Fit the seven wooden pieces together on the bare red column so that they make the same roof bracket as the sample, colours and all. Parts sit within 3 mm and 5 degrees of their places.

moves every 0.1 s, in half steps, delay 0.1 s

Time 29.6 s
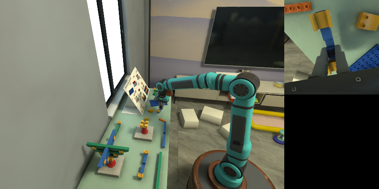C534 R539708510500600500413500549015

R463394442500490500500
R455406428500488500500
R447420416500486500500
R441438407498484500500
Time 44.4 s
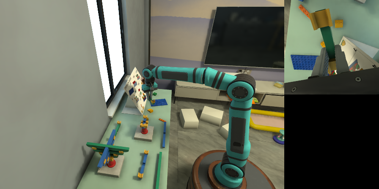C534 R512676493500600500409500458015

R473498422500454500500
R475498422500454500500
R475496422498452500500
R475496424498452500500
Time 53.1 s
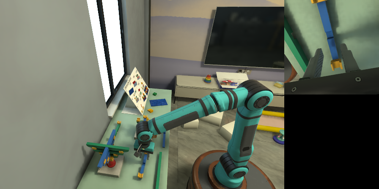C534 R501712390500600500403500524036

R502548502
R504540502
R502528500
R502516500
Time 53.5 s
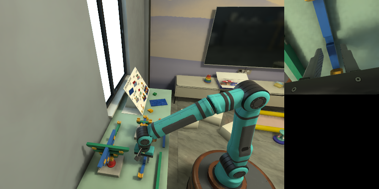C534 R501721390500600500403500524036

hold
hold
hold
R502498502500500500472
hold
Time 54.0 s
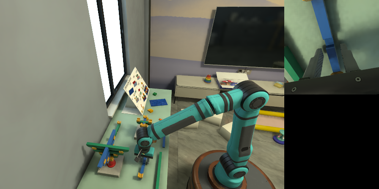C534 R501722390500600500403500524036

hold
hold
R502496500
R502484500
R502468500
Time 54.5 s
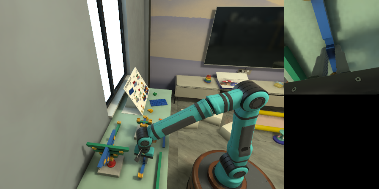C534 R501722390500600500403500524015

R502438500
R502412504
R502392514
R502384530
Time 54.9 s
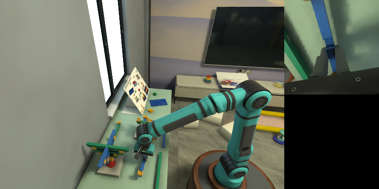C534 R501714390500600500403500524015

R502388550500498500500
R505394570
R505402584500498500500
R505410592500498500500
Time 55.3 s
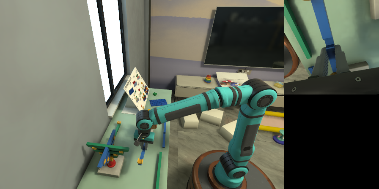C534 R501692399500600500403500523015

R505420600
R505432608500498500500
R507452618500498500500
R507472624500496500500
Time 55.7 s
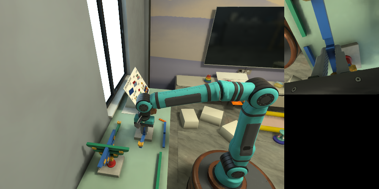C534 R502680414500600500402500522015

R505488628502496500500
R505500626
R505516620502498500500
R505530610502498500500
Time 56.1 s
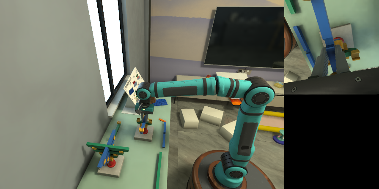C534 R502677439500600499402500520015

R505534586
R505530558502498500500
R502520530
R502512512
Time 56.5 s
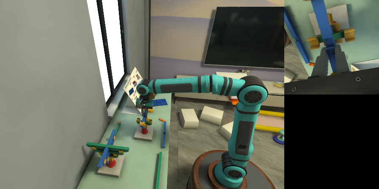C534 R503682452500600500402500519015

hold
hold
hold
hold
hold
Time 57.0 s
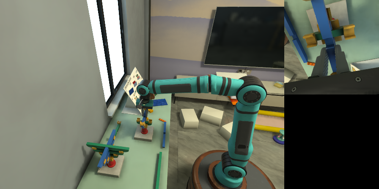C534 R503684454500600500402500519015

R500500500
R500504500500502500500
R502508498
R502510498
R502510498
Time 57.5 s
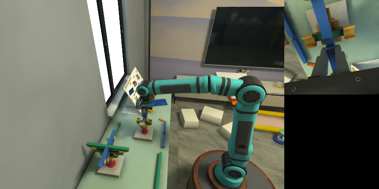C534 R503685454500600500402500519015

R502510500
R502510500
R502506500
hold
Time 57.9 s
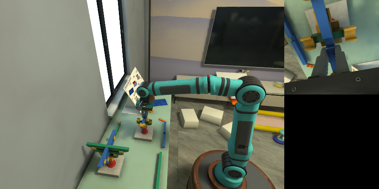C534 R503688454500600500402500519015

hold
R502500498500500500512
hold
hold
hold
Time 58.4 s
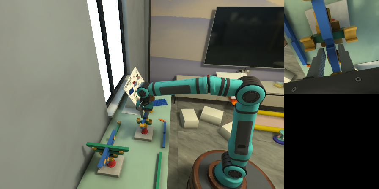C534 R503688454500600500402500519027

R502494500
R500482500
R496466500
R478446502
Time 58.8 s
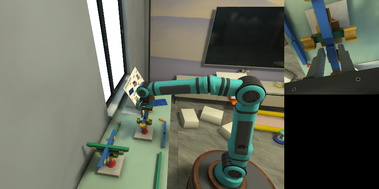C534 R503686454500600500402500519027

R456434504
R422450507
R396480509
R382518509
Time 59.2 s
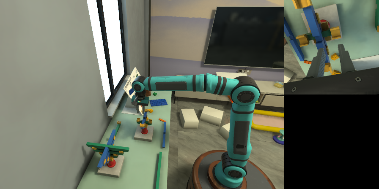C534 R494677455500600500402500519027

R380546511500500500509
R388566509
R392576509
R396582509500502502500
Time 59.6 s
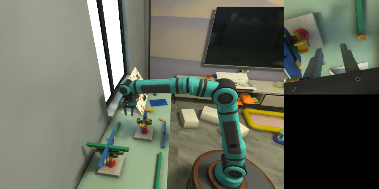C534 R473685457501600500402501519036

R398584509
R408584509
R422580507
R448564504
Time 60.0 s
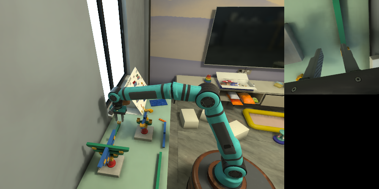C534 R455701458501600500402501520036

R472544502
R490520500
hold
hold
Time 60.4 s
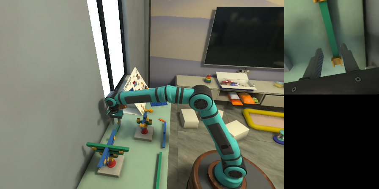C534 R450708459501600500402500520036

hold
R500514500
R498530500
R500548500
R502554500
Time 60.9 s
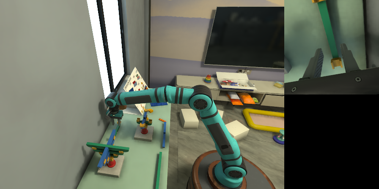C534 R449711459500600500402500520036

R502550500
R502540500
R502528500
R502516498
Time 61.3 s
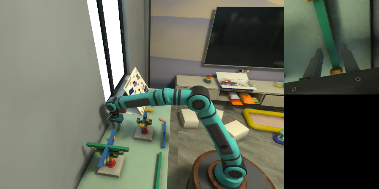C534 R449720459500600500402500520036

hold
hold
hold
R502498500500500500472
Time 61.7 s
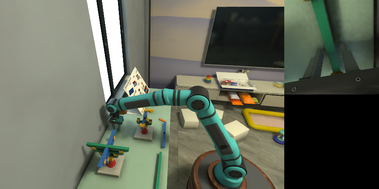C534 R449722459500600500402500520036

hold
hold
hold
R500494500
R500482500
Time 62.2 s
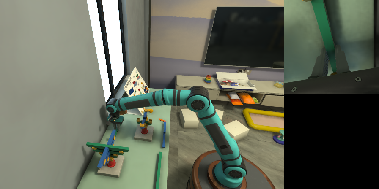C534 R449722459500600500402500520015

R502462500
R504428500
R506398500500496500500
R512378498500488500500
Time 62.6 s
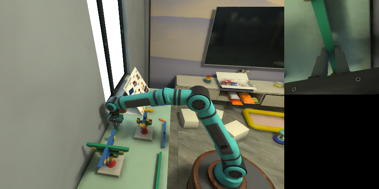C534 R449717459500600500402500520015

R522368496500480500500
R534366492500470500500
R544366492500462500500
R548368490500456500500
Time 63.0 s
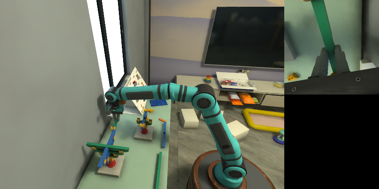C534 R453692458500600500400500507015

R552374490498452500500
R552396490498452500500
R552422492500452500500
R550456492500452500500
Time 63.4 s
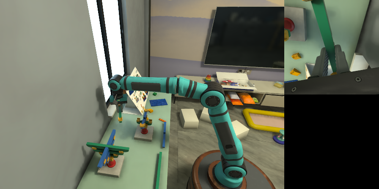C534 R461674456500600500402500481015

R552478490500452500500
R552492490500454500500
R552496490500454500500
R552498490500454500500
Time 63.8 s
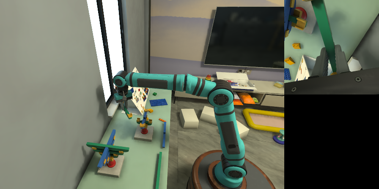C534 R470668455500600500411500454015

R552498490500452500500
R552496490500452500500
R552496490500452500500
R552496492500454500500
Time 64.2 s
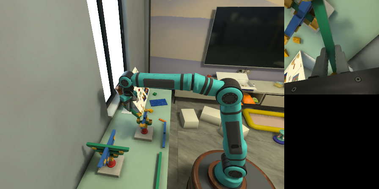C534 R480668453500600500431500427015

R552498492500454500500
R552504492500454500500
R552514490500452500500
R550534490500454500500
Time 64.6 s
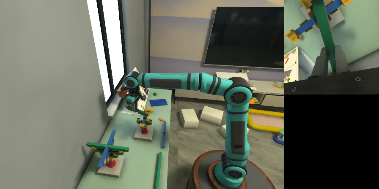C534 R488669451500600500455500411015

R546550492500458500500
R536550494500468500500
R526540496500478500500
R514522496500488500500
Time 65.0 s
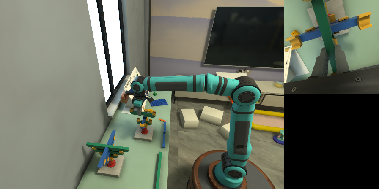C534 R496677450500600500477500403015

R508512498
R502504498
hold
hold
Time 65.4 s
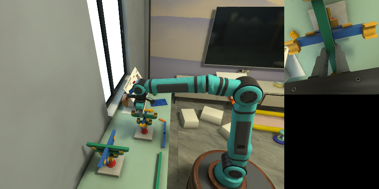C534 R497680450500600500481500402015

hold
R502498500
R502502500
R504506502500502500500
R504510502
R502512500
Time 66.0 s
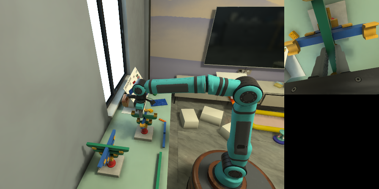C534 R497681450500600500481500402015

R502512500
R502510498
R502510500
R502510500
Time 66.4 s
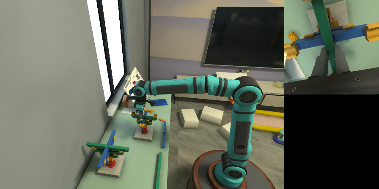C534 R497683450500600500480500402015

R502512500
R502512500
R502510498
R502510498
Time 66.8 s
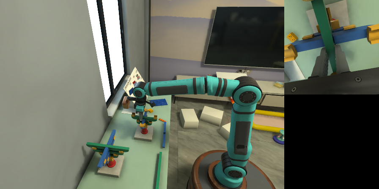C534 R497686450500600500480500402015

R502508500
R502506500
hold
hold
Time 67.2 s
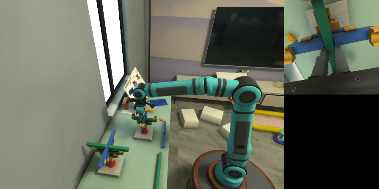C534 R497688450500600500480500402015

R502498500500500500512
hold
hold
hold
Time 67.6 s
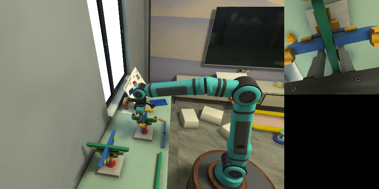C534 R497688450500600500480500402027

R502494498
R502482498
R502464498
R506434500500504500500
R510414500500510500500
